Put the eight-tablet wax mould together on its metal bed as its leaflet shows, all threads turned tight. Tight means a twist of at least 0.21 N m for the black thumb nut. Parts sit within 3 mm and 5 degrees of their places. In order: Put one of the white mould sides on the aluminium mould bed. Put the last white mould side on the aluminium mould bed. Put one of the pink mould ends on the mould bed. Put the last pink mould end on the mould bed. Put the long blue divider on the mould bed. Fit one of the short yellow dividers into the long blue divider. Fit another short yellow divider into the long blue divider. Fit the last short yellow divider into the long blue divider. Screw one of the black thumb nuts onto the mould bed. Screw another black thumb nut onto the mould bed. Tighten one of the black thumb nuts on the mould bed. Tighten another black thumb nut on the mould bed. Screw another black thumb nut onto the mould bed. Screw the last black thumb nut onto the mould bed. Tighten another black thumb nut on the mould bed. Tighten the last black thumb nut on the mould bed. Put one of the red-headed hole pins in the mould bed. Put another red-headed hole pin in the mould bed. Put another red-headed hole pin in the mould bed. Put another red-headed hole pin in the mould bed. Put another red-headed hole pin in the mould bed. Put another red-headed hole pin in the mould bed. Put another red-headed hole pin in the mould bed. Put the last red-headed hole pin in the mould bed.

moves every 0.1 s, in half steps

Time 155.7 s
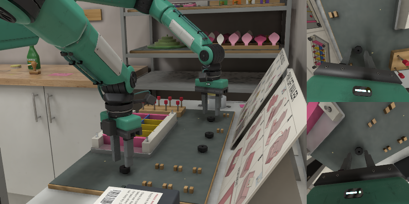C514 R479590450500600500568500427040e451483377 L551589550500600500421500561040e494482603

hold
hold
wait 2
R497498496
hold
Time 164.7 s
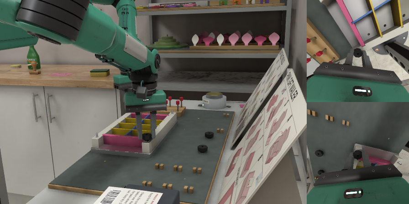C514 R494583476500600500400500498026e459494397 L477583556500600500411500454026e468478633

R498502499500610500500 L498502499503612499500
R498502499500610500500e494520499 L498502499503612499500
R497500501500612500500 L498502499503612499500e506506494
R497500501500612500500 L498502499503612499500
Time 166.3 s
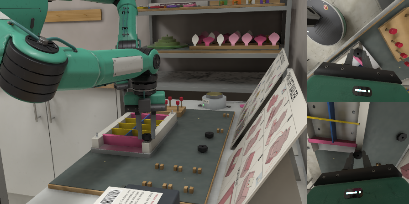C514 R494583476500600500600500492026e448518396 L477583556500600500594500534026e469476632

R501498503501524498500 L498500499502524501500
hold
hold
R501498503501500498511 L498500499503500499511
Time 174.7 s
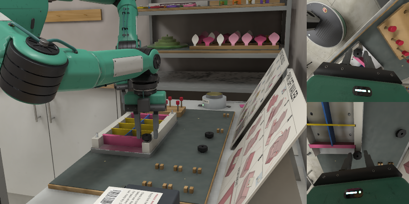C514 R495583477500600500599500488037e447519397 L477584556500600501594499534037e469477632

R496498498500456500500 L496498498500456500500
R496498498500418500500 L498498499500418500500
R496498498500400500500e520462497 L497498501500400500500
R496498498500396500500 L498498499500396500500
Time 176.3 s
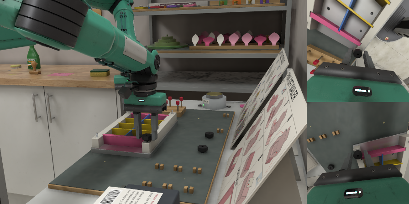C514 R495583476500600500404500529037e458496397 L477584555500600501402501482037e463484635

R498498499500398500500 L497498501500398500500
R496498498500396500500 L496498498500396500500e500504500
R498498499500396500500 L496498498498396499500
R496498498500396500500 L499498497498396499500
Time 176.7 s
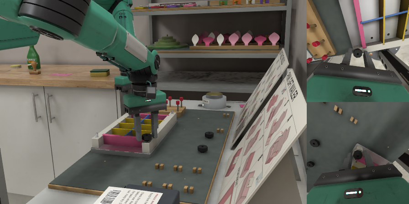C514 R495583476500600500412500453037e460492398 L477584556500600501442501418037e462485636

R498498499500396500500 L498498499500396500500
R496498500500396500500 L498498499500396500500
R496498498500396500500 L496498498501396498500e500504500
R498498499500396500500 L496498498501396498500
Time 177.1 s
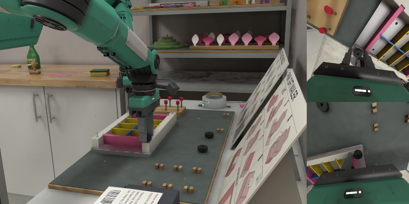C514 R494583476500600500471500404037e461488399 L477584556500600501518501402037e461487636

R498498499500398500500 L498498499498398499500
R496498498500398500500 L498498499498398499500
R496498498500396500500 L498498499498396499500
R498498499500402500500 L496498498500404500500e500504500
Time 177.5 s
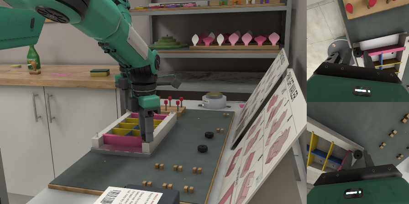C514 R494583476500600501547500412037e463485400 L477584556500600501581500442037e459488637

R498498499500440500500 L498498499500440500500
R498498499500480500500 L498498499501478498500
hold
hold
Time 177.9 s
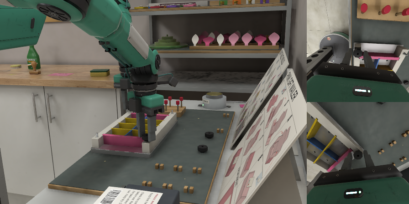C514 R495583477500600500562500421037e463484401 L477584556500600501591500458037e459488637

R496498498500500500463 L496498498500502500463
hold
hold
hold
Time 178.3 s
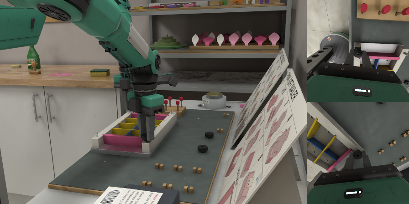C514 R495583476500600500562500421026e463484400 L477584556500600501590500457026e459488637

R496500500500508500500 L498498499500508500500
R497500501500544500500 L498498499500544500500
R497500501500582500500e498506499 L498498499500582500500
R498500499500600500500 L498498499500600500500
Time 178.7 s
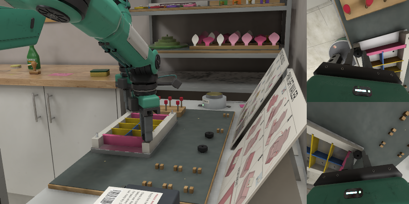C514 R495583476500600500525500403026e463484400 L477584556501600501565500424026e460488637

R498498499500604500500 L498498499500602500500
R497498501500606500500 L498498499502604501500e512492495
R497498501500604500500 L498498499502604501500
R497498501500604500500 L498498499502604501500
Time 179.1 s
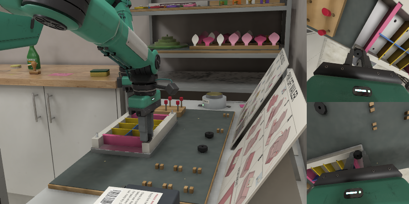C514 R495583476500600500449500414026e462487399 L477584556501600500493500400026e461486636

R497498501500604500500 L498498499502604501500
R497498501500604500500 L498498499502604501500
R497498501500604500500 L498498499504604500500e513496493
R497498501500604500500 L498498499504604500500
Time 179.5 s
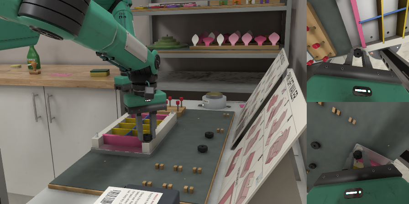C514 R494583476500600500403500476026e460492398 L477584556500600500424500435026e462485636

R497498501500604500500 L498498499503604499500
R497498501500602500500 L499496497503602499500
R497498501500604500500e494518499 L498496499503604499500e514492491
R497498501500604500500 L499496497503604499500
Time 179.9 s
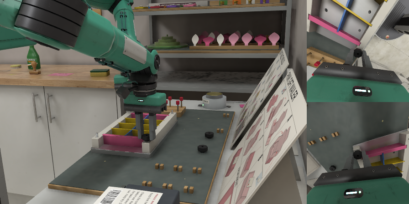C514 R494583476500600500414500552026e458496397 L477584556500600500400500508026e463484635

R497498501502604501500 L497496496503604499500
R497496501502604501500 L496496498501604498500
R497496501502604501500 L496496498500604500500
R499496502503604499500 L496496498500604500500e510490494
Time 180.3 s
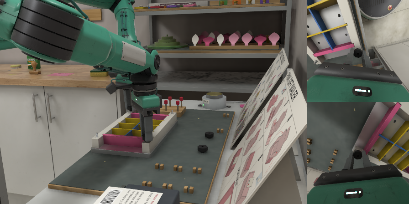C514 R494583476500600500476500597026e456501396 L477584556500600501435500576026e464482635

R499496502503604499500 L496496498500604500500
R499496502503604499500 L496496498500604500500
R499496502501604498500e490524501 L496496498502604501500
R499496502501604498500 L496496498503604499500e515488492
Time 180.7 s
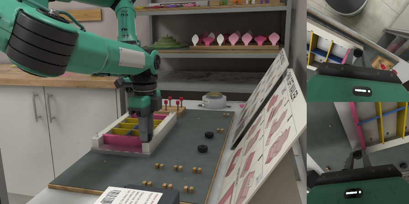C514 R494584476500600500552500586026e453507395 L477584556500600500508500600026e466481634

R499496502501602498500 L496496498503602499500
R499496502501604498500 L496496498502604501500
R499496502501604498500 L496496498503604499500
R499496502501604498500 L496496498503604499500
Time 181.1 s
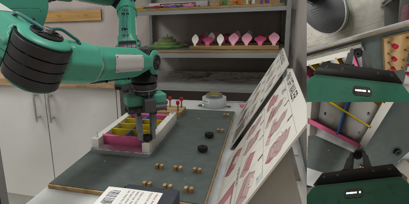C514 R494584476500600500597500524026e450514396 L477584556500600500576500565026e468478633

R499494502501596498500e487526507 L496496498503596499500
R499494502501560498500 L498496499503560499500
R499494502501522498500
hold
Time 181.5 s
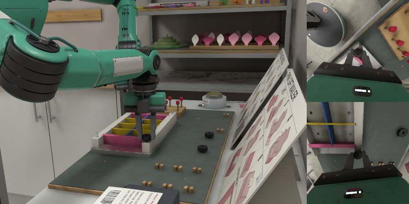C514 R494584476499600500599500487026e448518396 L477584556500600500594500534026e469477632

hold
R499494502501498498511 L498496499503500499511
hold
hold
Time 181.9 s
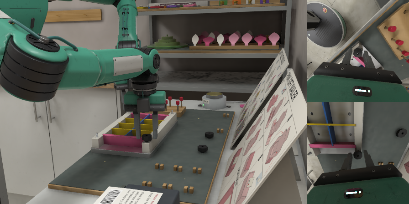C514 R494583477500600500599500487037e448517396 L477584556500600501594499534037e469477632

L496498498500500500500
R498500499500492500500 L496498498500492500500
R498500499500456500500 L498498499500456500500
R498498499500418500500 L497498501500418500500e496504503
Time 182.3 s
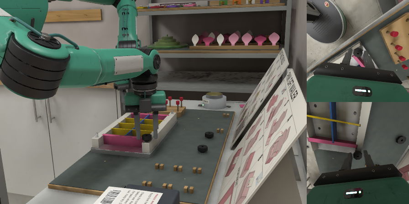C514 R494583477500600500599500510037e449516396 L477584556500600501584499554037e469478632

R497498496500400500500 L497498501498400499500
R496498498500396500500 L498498499499396497500
R496498498500398500500 L496500498500398500500
R498498499500396500500 L496498498500398500500
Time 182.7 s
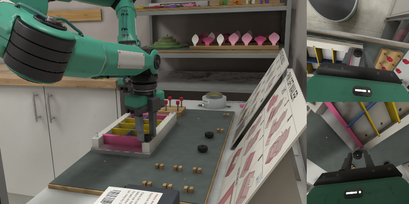C514 R494583477500600500564500577037e452510396 L477584556500600501522499598037e467480633

R498498499501396498500 L498498499500396500500e496506503
R496498498501396498500 L498498499501396498500
R496498498500398500500 L498498499501396498500
R498498499498396499500 L496498498498396499500
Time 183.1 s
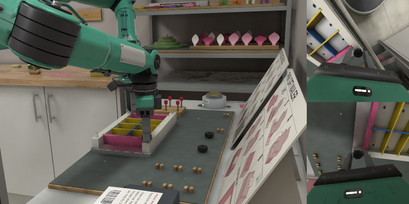C514 R494583476500600500491500600037e455504395 L477584556500600501446499584037e465482634

R498498499500396500500 L498498499498396499500e497504501
R498496499500396500500 L497498501500396500500
R496498498500396500500 L496498498500396500500
R496498498500396500500 L496498498500398500500
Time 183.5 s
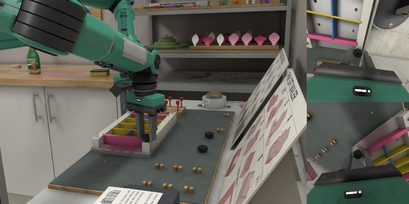C514 R494583476500600500423500563037e457498396 L477584556500600501402500522037e464483635

R496498500500396500500e512472507 L498498499501398498500
R496498498500396500500 L498498499501396498500
R498498499500398500500 L496498498498396499500e497504501
R498498499500398500500 L496498498498396499500
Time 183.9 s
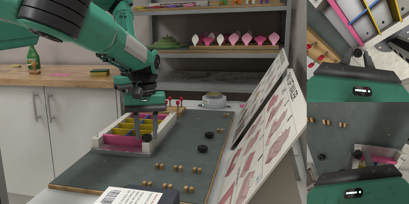C514 R494583477500600500400500491037e460493397 L477584556500600501415501447037e463485635

R498498499500396500500 L496498498500396500500
R498498499500396500500 L498498499500396500500
R496498498500396500500 L498498499498396499500
R496498498500396500500 L498498499499396497500e497504501
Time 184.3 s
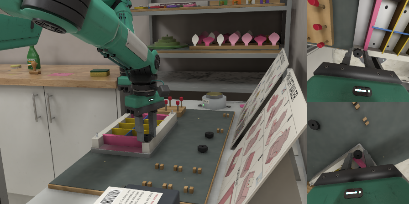C514 R494583477500600500437500423037e461489399 L477584556500600501478501402037e461486636

R498498499500398500500 L496498498501398498500
R498500499500396500500 L496498498500396500500
R496498498500396500500 L498498499498396499500
R496498498500396500500 L498498499498396499500e497502501
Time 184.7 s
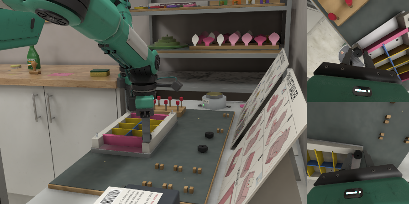C514 R494583476500600500510500400037e462485400 L477584556500600501554501416037e460488636

R498498499500398500500 L498498499498398499500
R498498499500404500500 L498498499500404500500
R496498498500440500500 L497498501500440500500
R496498498500478500500 L496498498501480498500
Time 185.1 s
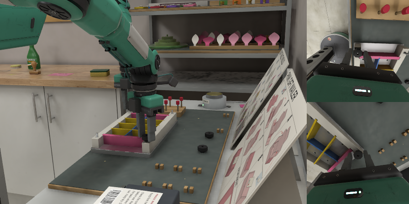C514 R494583477500600500561500421037e463483401 L477584556500600501590500457037e459488637

L496498498
L498498499500500500500
L498498499
R498498499500502500463 L498498499500500500463
